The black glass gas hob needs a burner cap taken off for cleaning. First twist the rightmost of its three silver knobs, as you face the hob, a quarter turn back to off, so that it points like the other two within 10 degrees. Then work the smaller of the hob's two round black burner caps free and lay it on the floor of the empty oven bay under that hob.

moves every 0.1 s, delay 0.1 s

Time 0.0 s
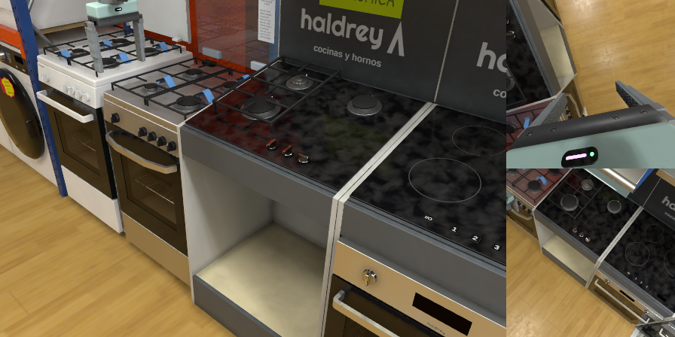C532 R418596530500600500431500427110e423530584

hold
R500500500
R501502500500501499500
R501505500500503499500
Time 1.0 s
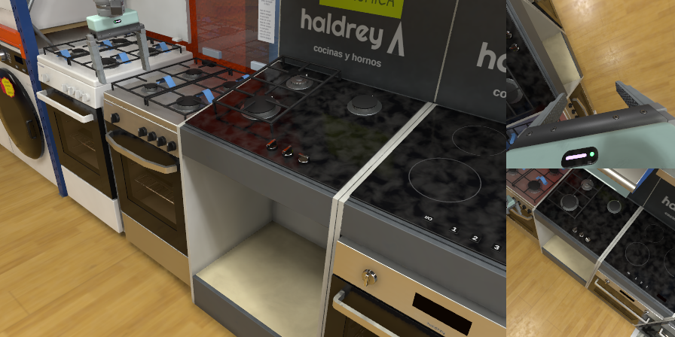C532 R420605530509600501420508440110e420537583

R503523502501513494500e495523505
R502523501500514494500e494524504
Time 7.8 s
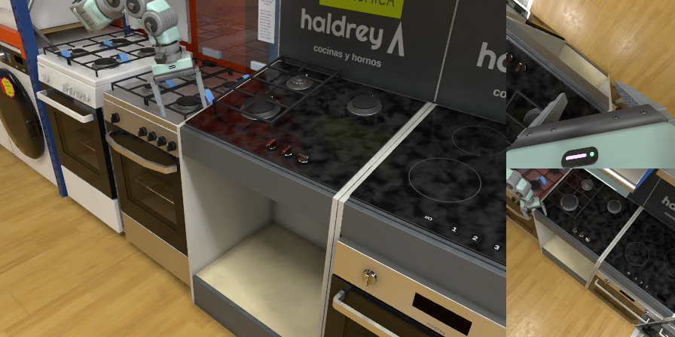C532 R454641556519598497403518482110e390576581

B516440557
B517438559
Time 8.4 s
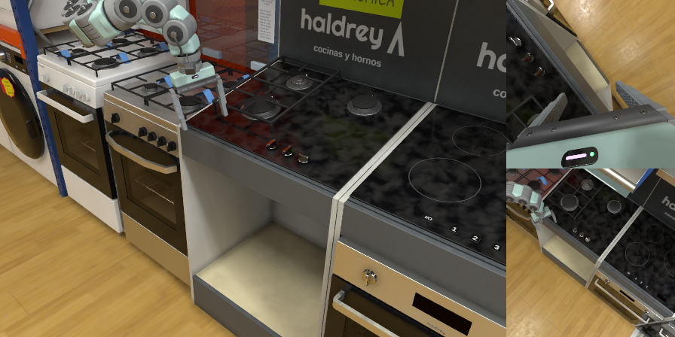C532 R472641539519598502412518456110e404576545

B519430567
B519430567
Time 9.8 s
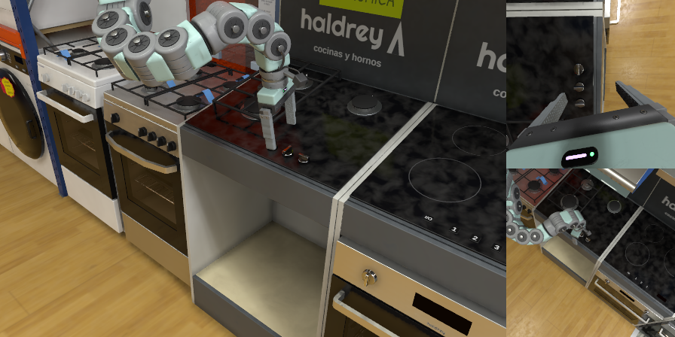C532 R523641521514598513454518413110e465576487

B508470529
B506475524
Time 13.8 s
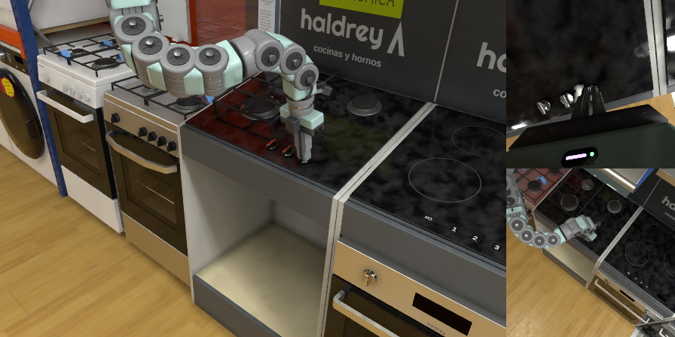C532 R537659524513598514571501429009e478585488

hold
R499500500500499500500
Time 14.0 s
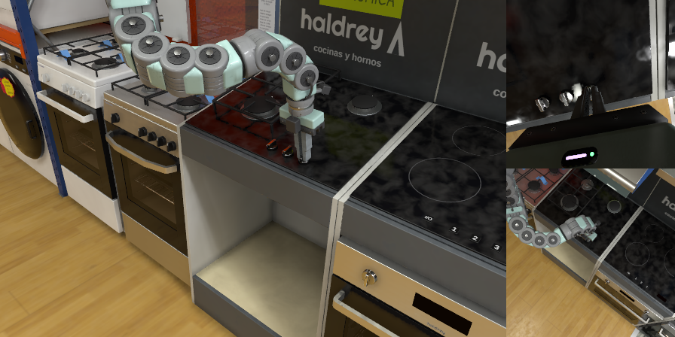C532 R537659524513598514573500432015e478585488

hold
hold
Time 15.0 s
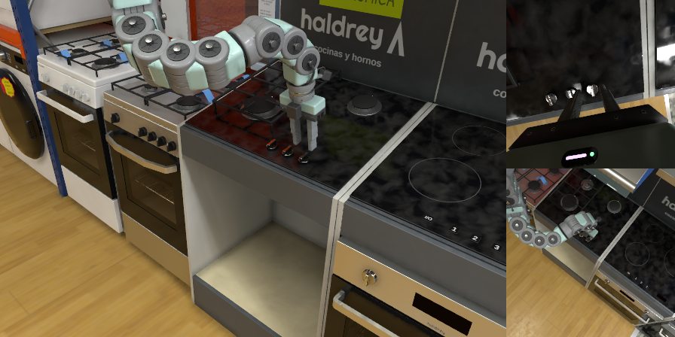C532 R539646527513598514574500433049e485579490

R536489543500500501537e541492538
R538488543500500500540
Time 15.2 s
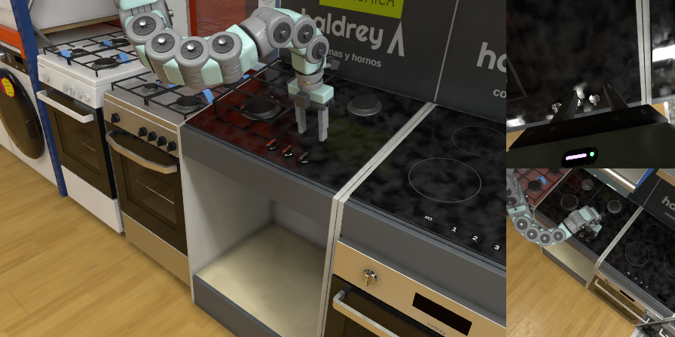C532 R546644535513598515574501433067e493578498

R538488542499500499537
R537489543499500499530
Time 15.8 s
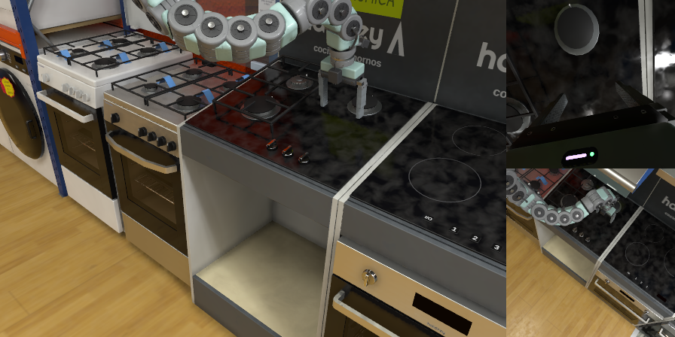C532 R570637562512598515574501433110e514571530

R534489538
R531490535
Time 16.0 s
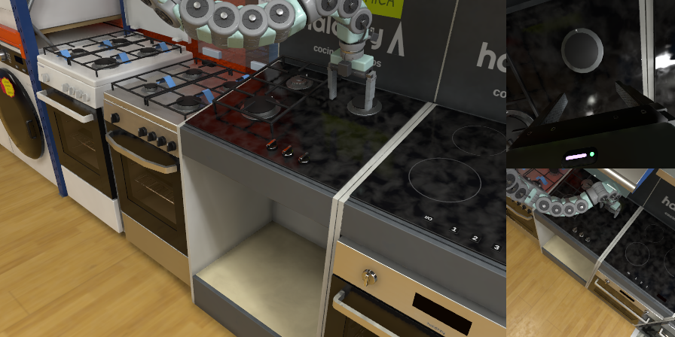C532 R578635570511598515574501433110e520566542

R525492527
R519494520
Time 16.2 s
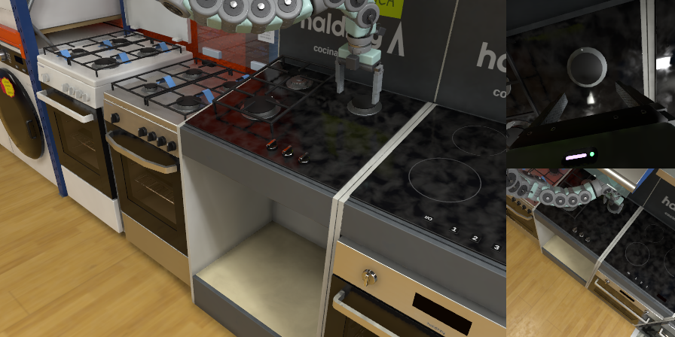C532 R583634578511598515574501433110e523561552

R512497511
R507497506
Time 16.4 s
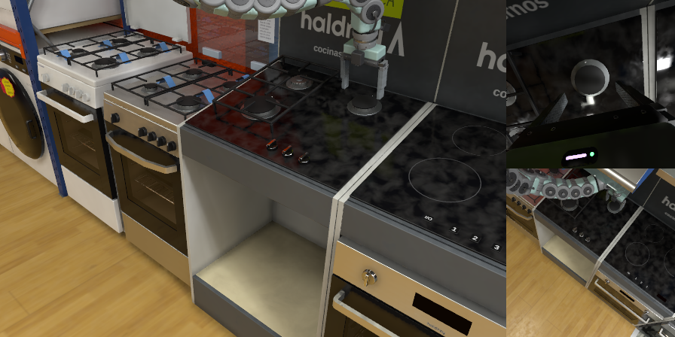C532 R587632582512598514574501433110e525558557

R503499501
hold
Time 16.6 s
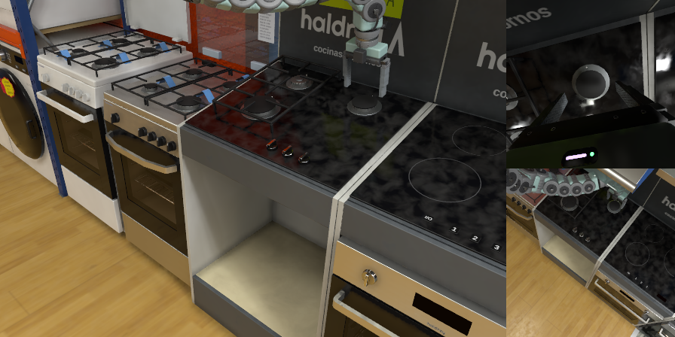C532 R588632582512598514574500433110e525557558

hold
hold
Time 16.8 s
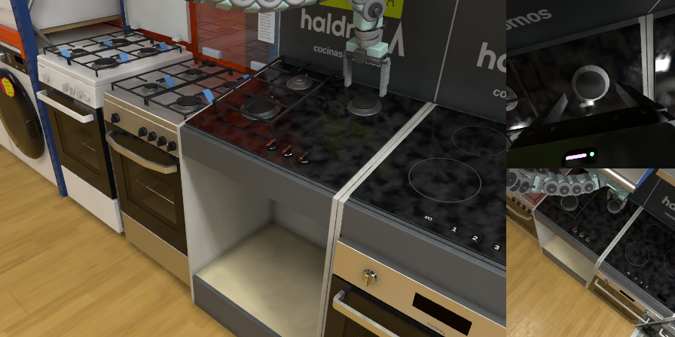C532 R588632582513598514574500433110e525557558

R502508502500500500484
R503517503
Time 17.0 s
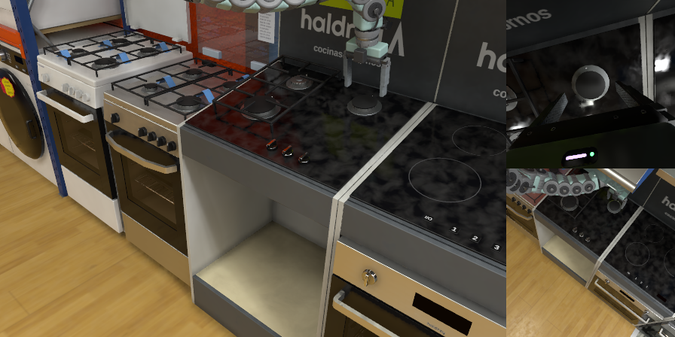C532 R588634583513598514574500433110e526557559

R503520504
R503519502
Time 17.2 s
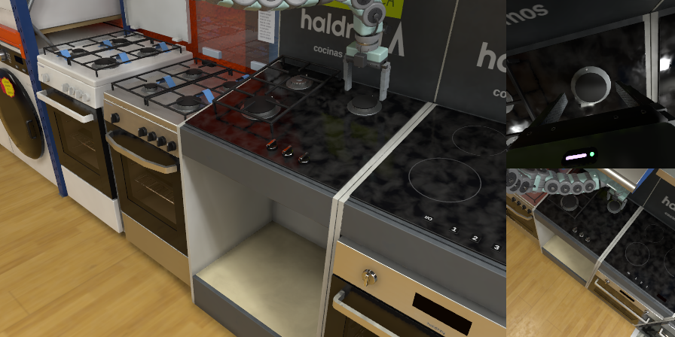C532 R589638583512598514574500433110e527558560

R504514503
R501511501
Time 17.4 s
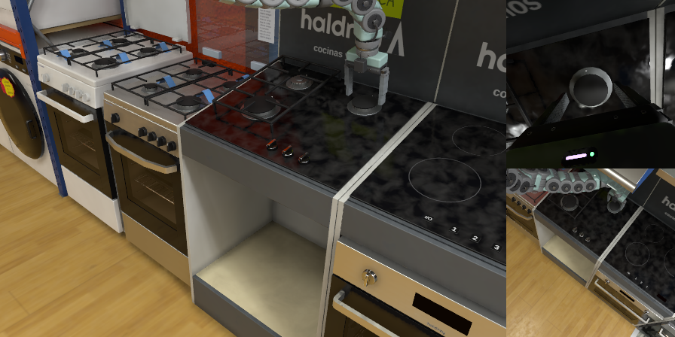C532 R590641584512598514574500433094e528557562

R501506500
R500503500
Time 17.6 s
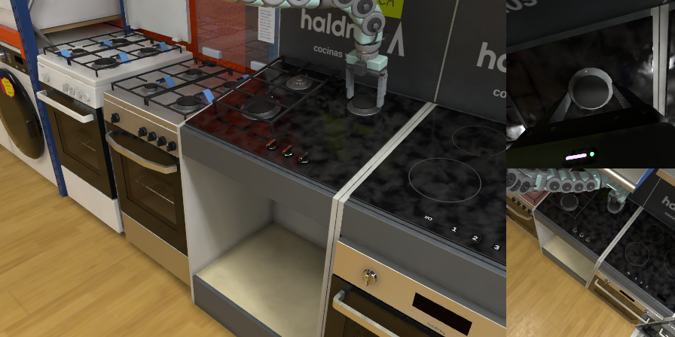C532 R590643584513598514574500433094e528558562

hold
R499501500500500500460
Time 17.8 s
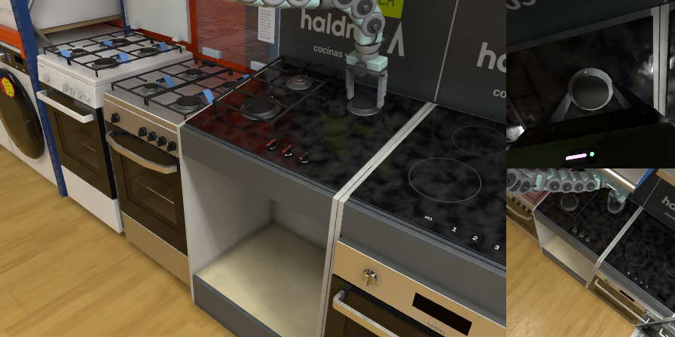C532 R589643584513598514574500433094e528558562

R501500500500500500460
R501500500500500500460
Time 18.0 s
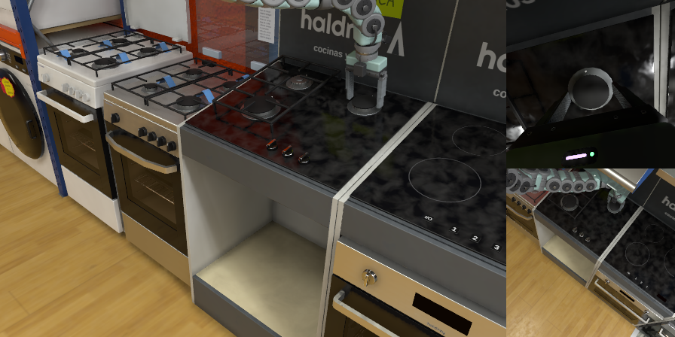C532 R590643584513598514574500433094e528558562

hold
R499500500500500500460
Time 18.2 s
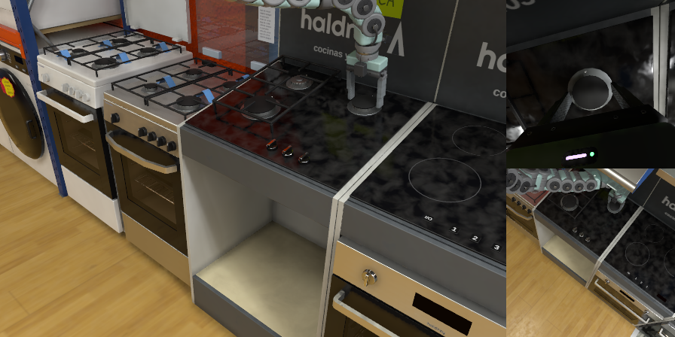C532 R590643584513598514574500433080e528558562

R499500500500500500460
R500499500500500500490
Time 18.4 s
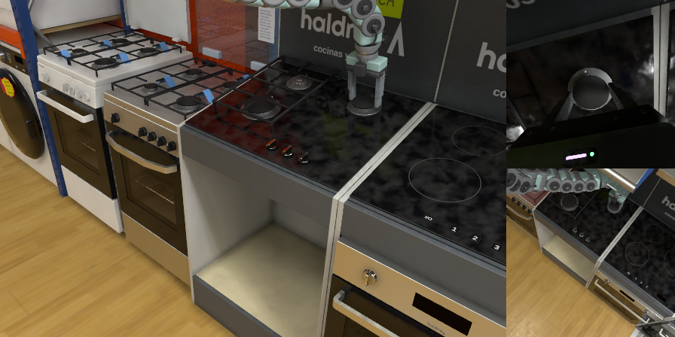C532 R589643584513598514574500433079e528558562

R501498500500500500490
R500496499500500500490
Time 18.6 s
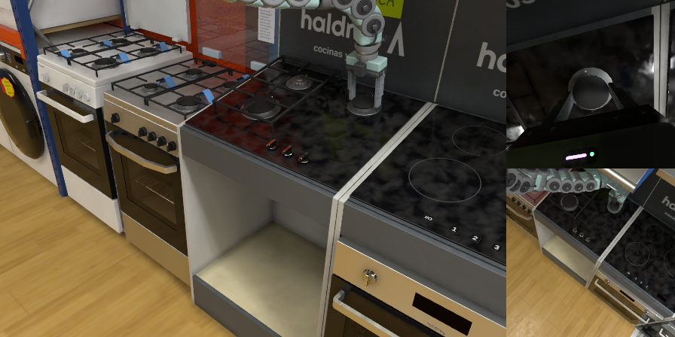C532 R590643584513598514574500433079e528558562

R499492499
R499489498
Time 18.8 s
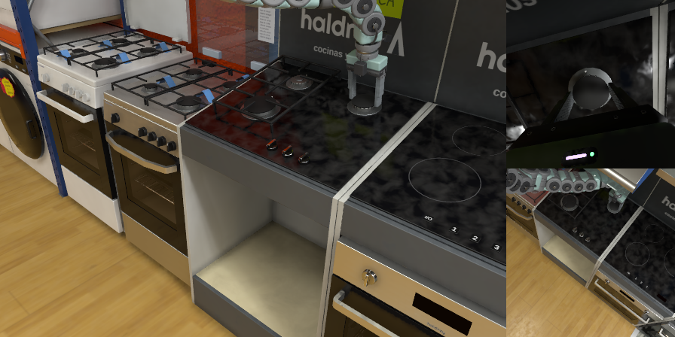C532 R589641584513598514574500433079e527558561

R499486498e497496497
R498485498e497495497
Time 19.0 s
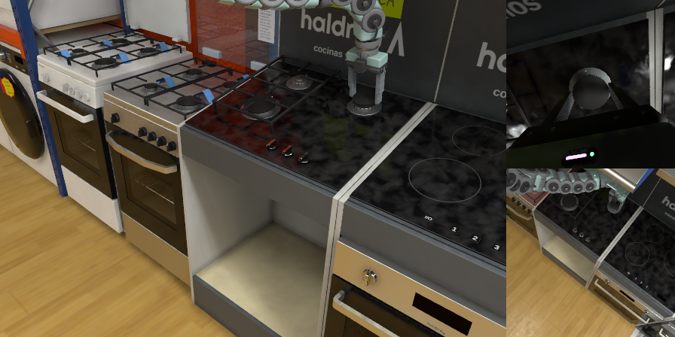C532 R589638583513598514574500433079e527558561

R498487499e499496498
R500490499e499496498
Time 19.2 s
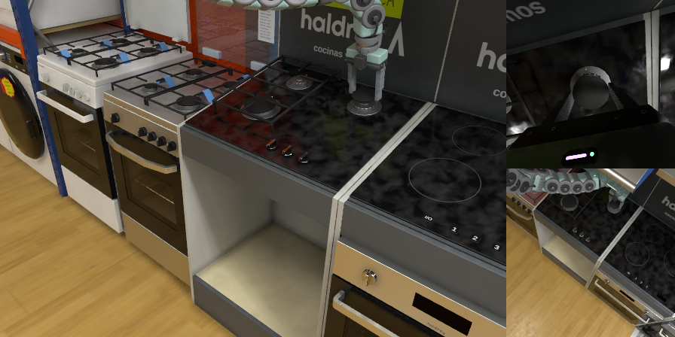C532 R589636583513598514574500433079e526557560

R500494500e500497499
R500498500e501499500
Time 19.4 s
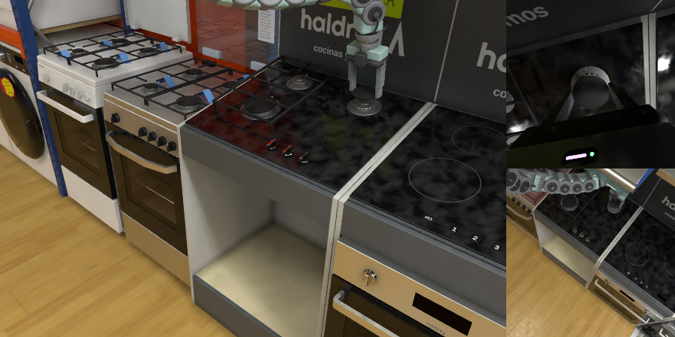C532 R589634583513598514574500433079e526556560

Re499499500
hold
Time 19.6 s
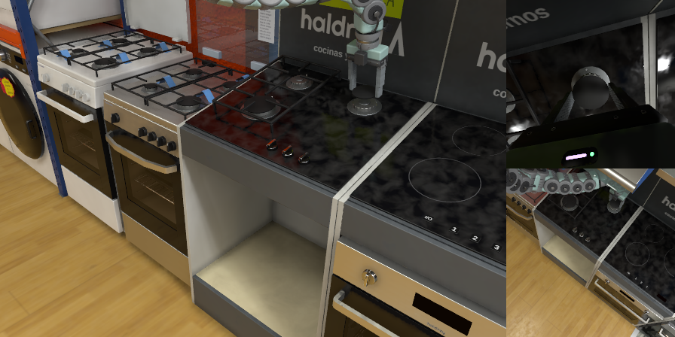C532 R589634583513598514574500433079e526556560

hold
R494501494
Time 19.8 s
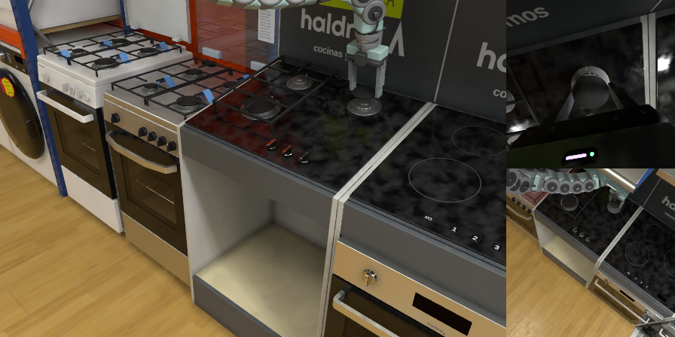C532 R589634583513598514574500433079e526556560

R487503485
R479508474
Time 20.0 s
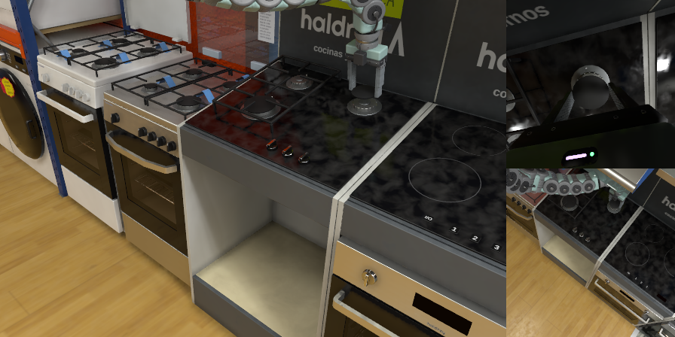C532 R585635579513598514574499433079e524560556

R474509468
R468511463500500501500
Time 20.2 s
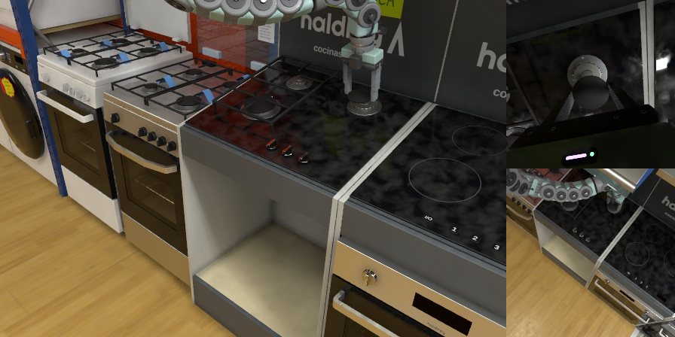C532 R581636574513598513574499433079e519565546

R465512460
R463512459500500502500
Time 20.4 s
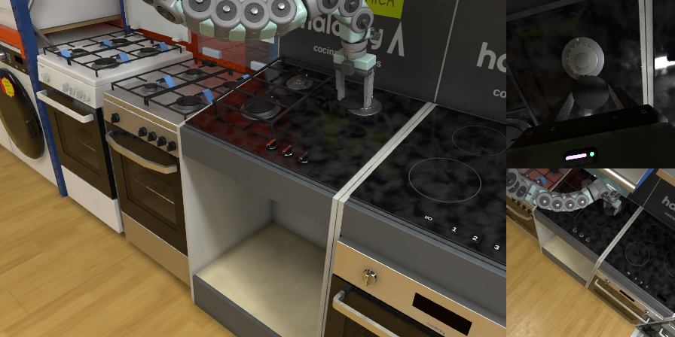C532 R574638566514598513574498433079e514570533

R462512458
R463511458
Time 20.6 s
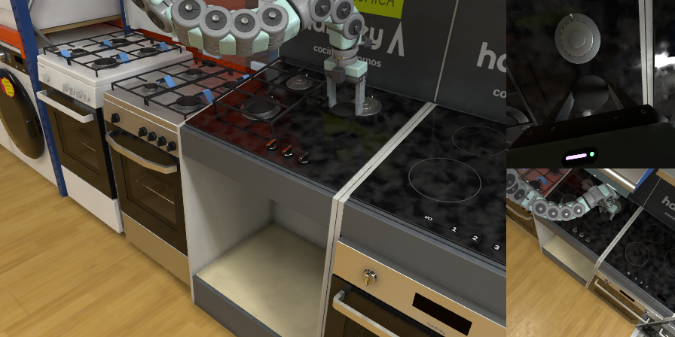C532 R566641557513598512574498433079e509573521

R464511458501500502500
R463512458
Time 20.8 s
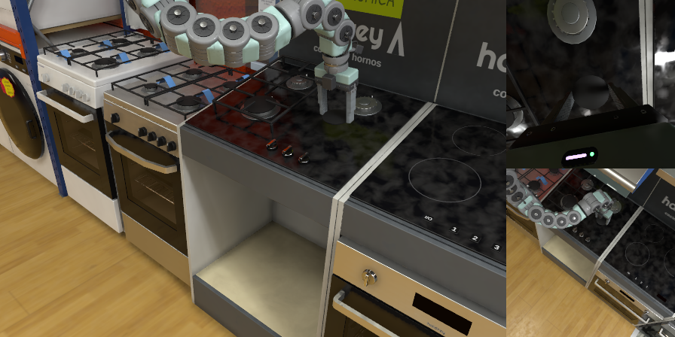C532 R557643546513598512574499433079e503575510

R463512458500500502500
R463511459e467510461
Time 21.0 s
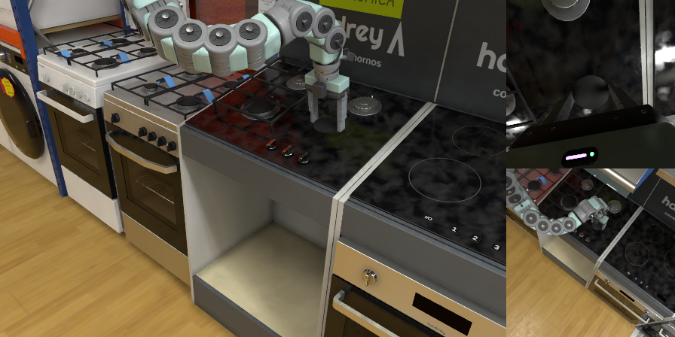C532 R551645540512599512574499433079e496576501

R464511459500500502500
R463511459500500503500
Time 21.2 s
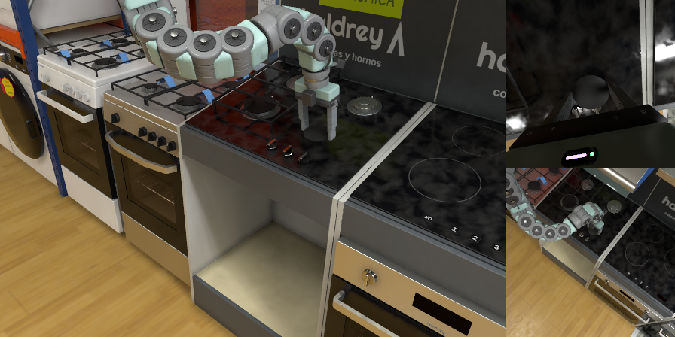C532 R543647531511599512574499433079e489578493

R464511458499500503500e464509472
R463512458498500503500
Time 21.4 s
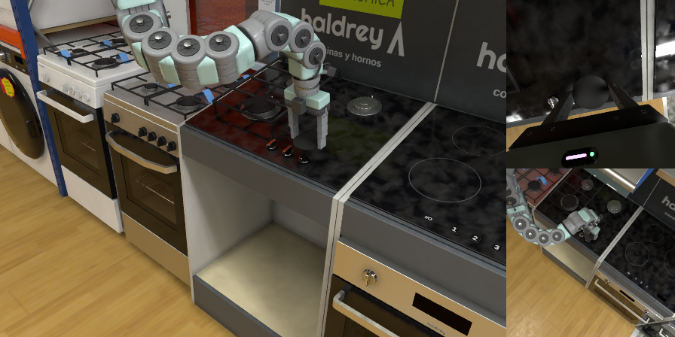C532 R533650520509599510574500433079e481580487

R463512458497501503500
R463512459496501503500e465503481
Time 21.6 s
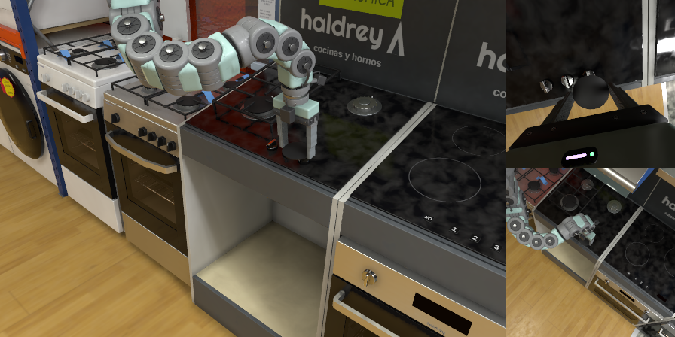C532 R526652512508599508574499433079e473580482

R462514461497500504500e464510486
R462522467497500504500e466510490
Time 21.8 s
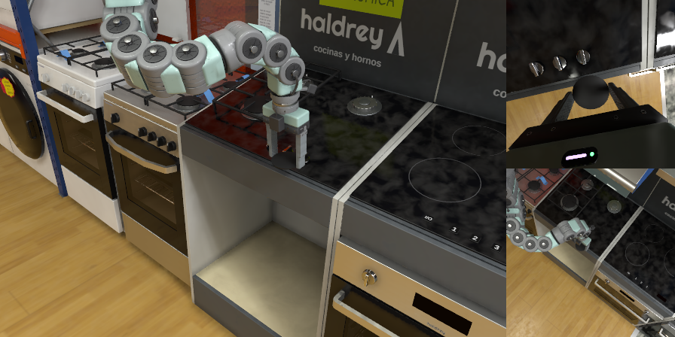C532 R520655505506600506574500433079e465582479

R464529473496500504500e469513496
R464535481496500503500e469518503
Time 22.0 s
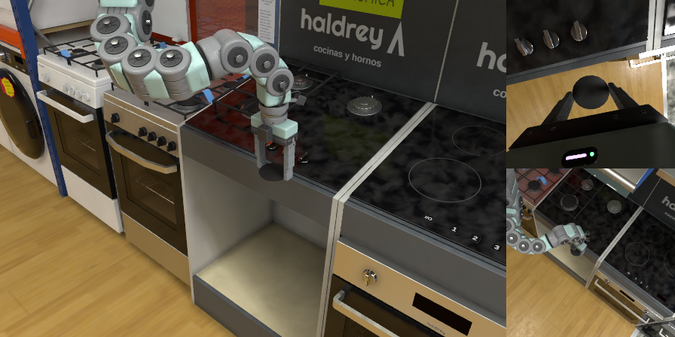C532 R510663499502600503574500433079e459585478

R464539488497500503500e470519505
R467540501498500502500
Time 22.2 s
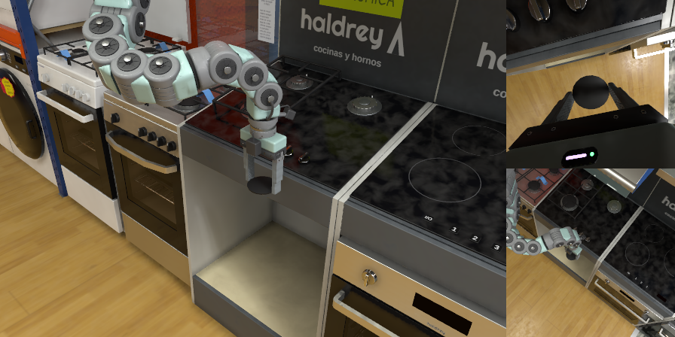C532 R504669497501600501574501433079e452589479

R470541513
R472540521
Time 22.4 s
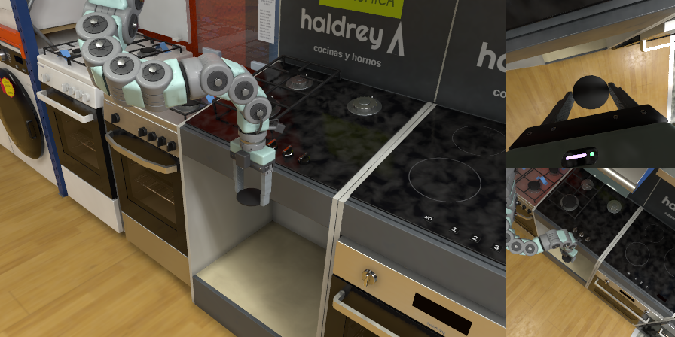C532 R498678499500600500574501433079e448593481

R472541522
R474540523
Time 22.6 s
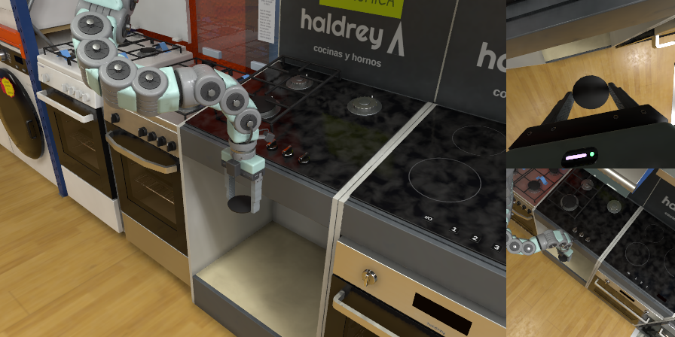C532 R491690505499600500574501433079e444598484

R473540524
R474540524
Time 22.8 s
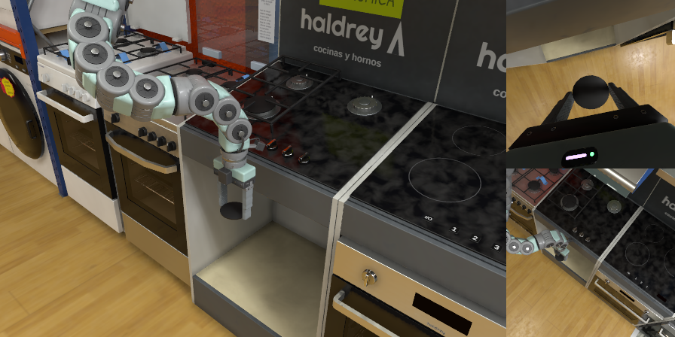C532 R487696509500600500574500433079e440603487

R472541522
R474539522
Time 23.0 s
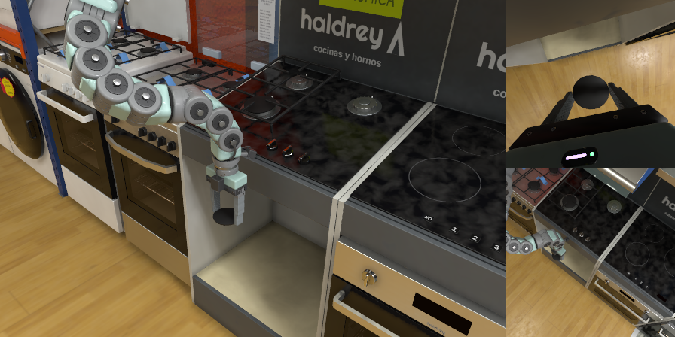C532 R481705514499600500574500433079e436608491

R476536522
R478532519
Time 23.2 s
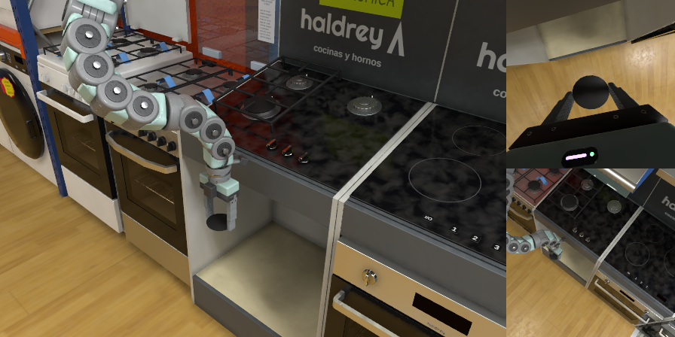C532 R476713518500600500574500433079e433613495

R481526516
R486518511
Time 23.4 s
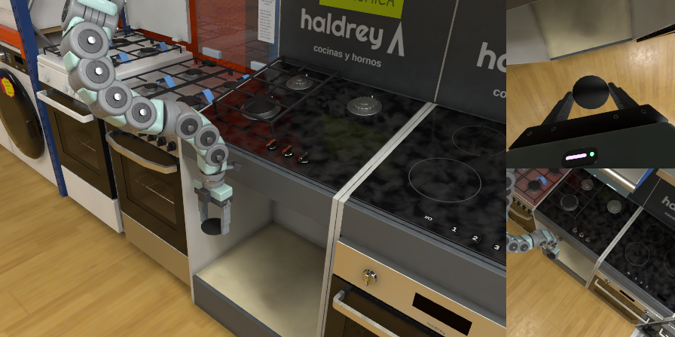C532 R472719522500600500574500433079e431617498

R491512507
R496506504
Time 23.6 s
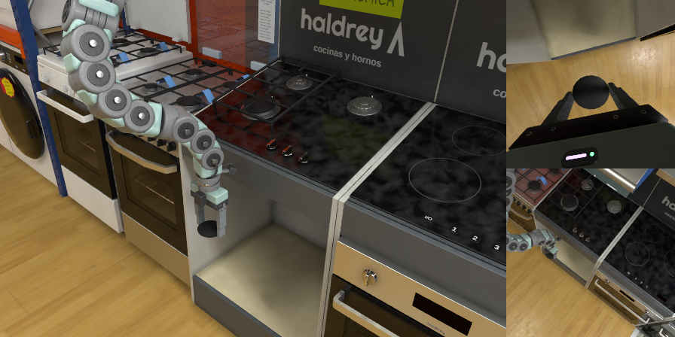C532 R470722523500600500574500433079e429618500

hold
hold
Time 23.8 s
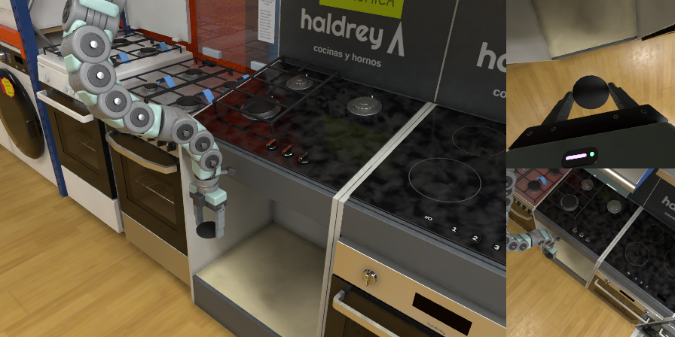C532 R469723524500600500574500433079e429618500

hold
R500500500
hold
R500502500
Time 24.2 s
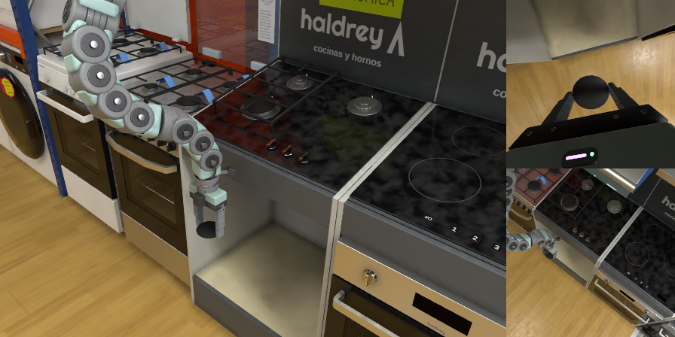C532 R469723524500600500574500433079e429618500

R500506500e500506500
R500509500e500510499
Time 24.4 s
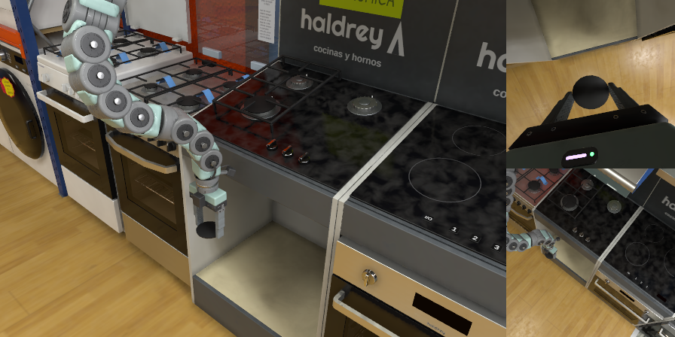C532 R469723524500600501574500433079e429619500

R500512500e500514499
R500515500e500516500
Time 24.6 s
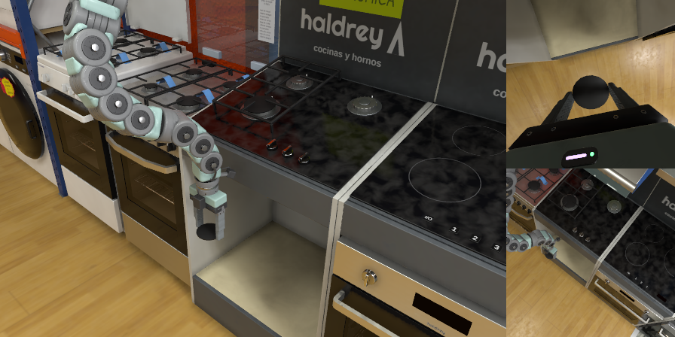C532 R469726524500600500574500433079e429622500

R500519500e500519500
R500522500e500521500
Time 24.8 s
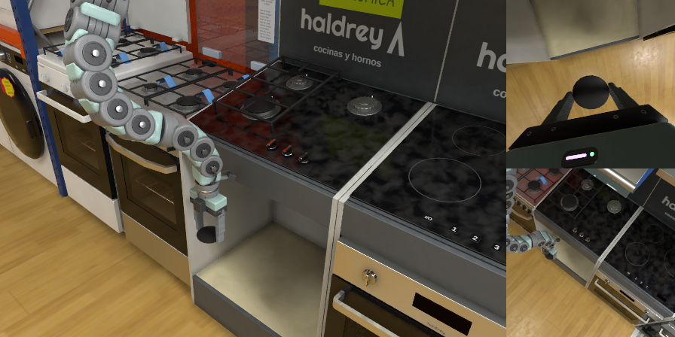C532 R469729524500600500574500433079e429626500

R500524500e501523501
R500525500e501523502
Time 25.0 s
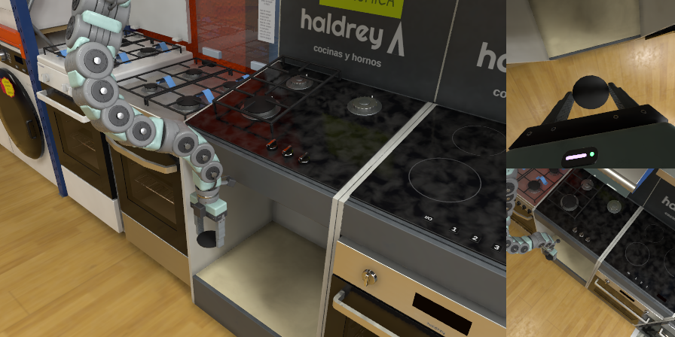C532 R469736524500600501574501433079e430631500

R500523500e501521501
R500520500e500520500
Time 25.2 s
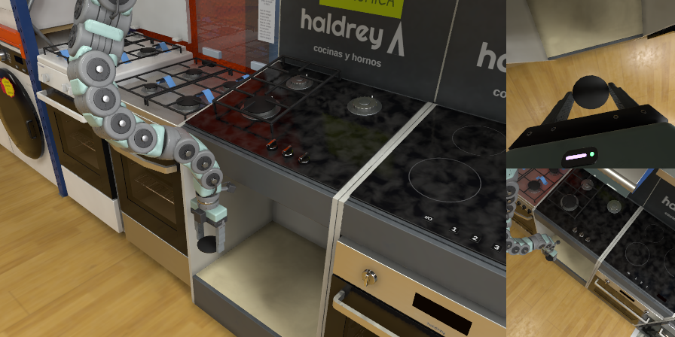C532 R469740524500600501574501433079e430636501

R500519499e500520499
R500520499e500521500
